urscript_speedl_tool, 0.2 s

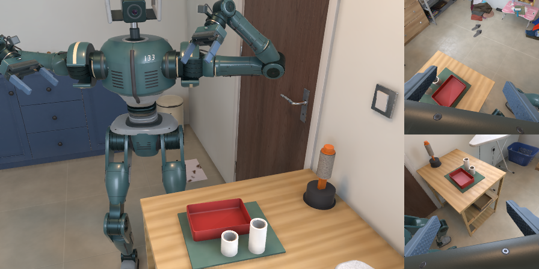R -520 401 1110, 76 56 -33, -33 -10 -94, 110. L -20 325 1152, -45 66 -60, -64 23 73, 110. Base. Camera 859, 0 46 89, 100 0 0

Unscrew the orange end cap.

speedl(in_tool([0.000, 0.000, 0.000, 0.00, 0.00, 0.00]), a=5) # right
rq_move(0) # right
speedl(in_tool([0.000, 0.000, 0.000, 0.00, 0.00, 0.00]), a=5) # left
rq_move(0) # left
set_base([-0.025, 0.068, -0.18])
